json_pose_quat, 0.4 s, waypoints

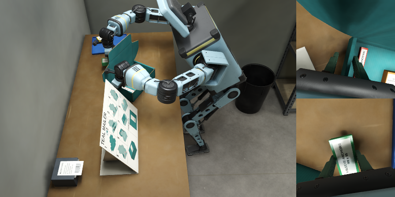R 630 -96 71, 4 0 -100, -2 -100 0, 54. L 594 180 66, 22 -20 -95, -63 -78 1, 40. Base. Camera 524 1439 1323, -6 -68 -74, -99 13 -4
{"right": {"position": [0.630, -0.096, 0.071], "rotation": [0.002, -1.000, 0.010, -0.020], "gripper": 0.054}, "left": {"position": [0.594, 0.180, 0.066], "rotation": [0.057, 0.933, -0.327, 0.140], "gripper": 0.040}, "base": [0.000, 0.000, 0.000]}

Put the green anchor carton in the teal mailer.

{"right": {"position": [0.608, -0.208, 0.108], "rotation": [0.001, -1.000, 0.010, -0.019], "gripper": 0.051}, "left": {"position": [0.593, 0.180, 0.023], "rotation": [0.057, 0.933, -0.327, 0.139], "gripper": 0.037}}
